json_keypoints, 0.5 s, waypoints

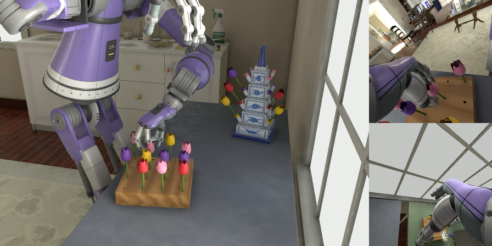R 538 -430 526, 0 0 -100, 97 -26 0, 96, tips 15 -12 123, 21 106 124, 4 106 125, -13 107 122. L 295 -149 127, -4 -6 -100, 50 86 -7, 36, tips 15 -22 124, 24 -72 125, 7 -73 125, -10 -40 66. Base. Camera 836 -944 622, -43 81 -40, 88 47 1
{"right": {"points": [538.0, -429.7, 646.3, 482.3, -415.2, 526.1, 594.4, -445.1, 526.5], "thumb": [14.9, -12.0, 123.1], "index": [21.1, 105.6, 124.2], "middle": [3.9, 106.3, 125.3], "ring": [-12.5, 106.7, 121.6]}, "left": {"points": [299.9, -142.3, 247.0, 308.9, -125.3, 125.3, 280.9, -173.6, 129.3], "thumb": [15.3, -21.6, 124.1], "index": [23.9, -72.3, 124.9], "middle": [6.6, -72.8, 125.3], "ring": [-9.9, -40.0, 66.2]}, "base": [0.0, 0.0, 0.000]}

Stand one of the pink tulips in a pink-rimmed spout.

{"right": {"points": [538.1, -429.7, 646.2, 482.3, -415.2, 526.0, 594.4, -445.1, 526.4]}, "left": {"points": [300.1, -142.1, 247.2, 305.5, -131.5, 126.1, 284.9, -167.1, 129.0], "thumb": [15.4, -28.3, 124.2], "index": [23.9, -63.8, 124.9], "middle": [6.6, -63.3, 125.4], "ring": [-9.9, -40.0, 66.3]}, "base": [0.0, -0.1, 0.000]}
